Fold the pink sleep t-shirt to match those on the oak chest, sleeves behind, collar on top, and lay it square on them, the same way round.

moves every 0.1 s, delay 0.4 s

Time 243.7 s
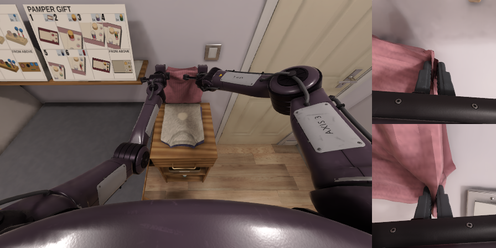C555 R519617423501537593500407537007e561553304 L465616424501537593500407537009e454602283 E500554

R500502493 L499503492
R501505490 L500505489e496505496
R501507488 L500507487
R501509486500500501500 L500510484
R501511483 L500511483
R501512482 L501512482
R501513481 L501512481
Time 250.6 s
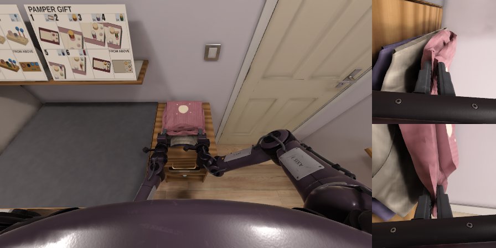C555 R519674356501531595501405531007e572594289 L465674356501531595501405531009e448625221 E500554

L500500500
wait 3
R500502496501500499500 L499502495501500499500
R500505493e497509494 L499505492502500499500
R500507492501500500500e497512491 L498507491
R500506493502500500500e497510492 L498506492501500500500
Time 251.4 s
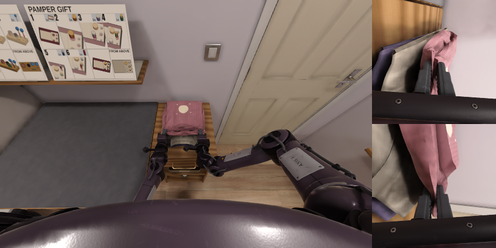C555 R519674356501531595501405531007e572594289 L465674357501531595501405531009e449625221 E500554

R499503495 L499504494
R500501497
hold
hold
hold
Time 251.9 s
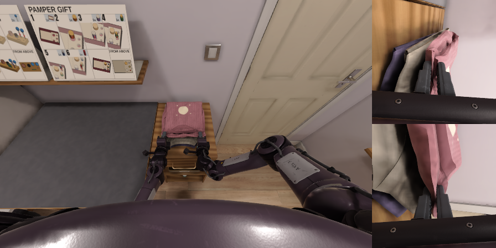C555 R519678353501529596500404529007e570599286 L464678353501529596500404529009e448625219 E500554

hold
R500497499500500500510 L499498499500500500510
R500495500500500500519e505500498 L499496500500500500517
R500494501e506502496 L500495501
R500494500500500500529e505501497 L500494501500500500527
R500493500e504500498 L500493501
R499493501500500500522e504501498 L500493500501500500520
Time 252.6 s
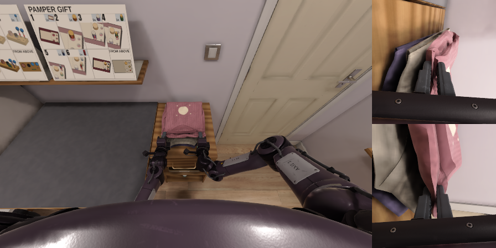C555 R519677353501529596500404529007e571599285 L464677353501529596500404529009e448625219 E500554

R499494501e504502497 L500494500
R500495500e504501498 L500495500
R500496500e502501499
hold
hold
